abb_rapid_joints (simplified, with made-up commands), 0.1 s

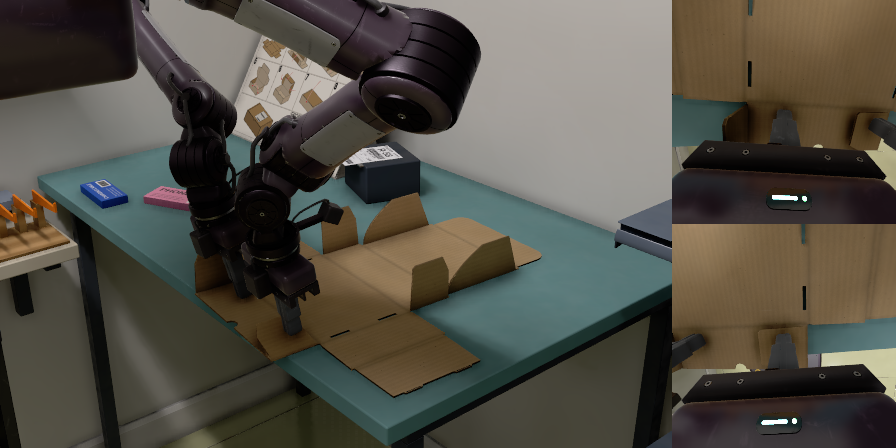R joints 58 35 -115 107 -39 -45 145, 312 -83 25, 21 10 -97, 3 -100 -9, 0. L joints 53 32 -109 103 -40 -46 144, 315 62 16, 21 -10 -97, 0 -99 10, 0. Torso joints 858. Base. Camera -221 -1006 635, 50 77 -40, 83 -56 -2
T_ROB_R: MoveAbsJ [58.1,34.8,-115.1,106.9,-39.1,-44.8,145.4], v10, fine, tool0;
T_ROB_R: g_MoveTo 0.0;
T_ROB_L: MoveAbsJ [52.7,32.5,-109.3,103.3,-40.4,-46.5,144.1], v10, fine, tool0;
T_ROB_L: g_MoveTo 0.0;
Set_torso [857.5];
Set_base [0.0,0.0,0.0];

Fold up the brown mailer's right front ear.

T_ROB_R: MoveAbsJ [63.2,34.7,-113.4,113.3,-48.9,-44.6,146.6], v300, fine, tool0;
T_ROB_R: g_MoveTo 0.3;
T_ROB_L: MoveAbsJ [52.3,32.1,-109.9,102.1,-38.9,-46.1,143.2], v50, fine, tool0;
T_ROB_L: g_MoveTo 1.3;
Set_torso [856.2];
